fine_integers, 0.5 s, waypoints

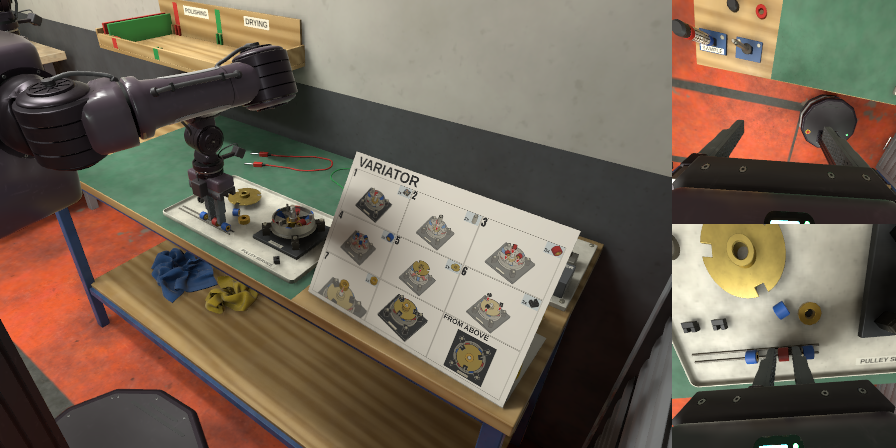R 429 -95 31, 0 0 -100, -11 -99 0, 22. L 360 453 280, 0 0 -100, 0 -100 0, 110. Base. Camera -254 -843 661, 71 43 -56, 52 -86 0
42856,-9468,3087,31337,-1739,-47,2160,36038,45316,28019,31394,0,-45,11000,0,0,0

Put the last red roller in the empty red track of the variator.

42858,-9418,3050,31315,-1827,-62,0,35994,45302,28042,31400,1,-40,11000,0,13,3
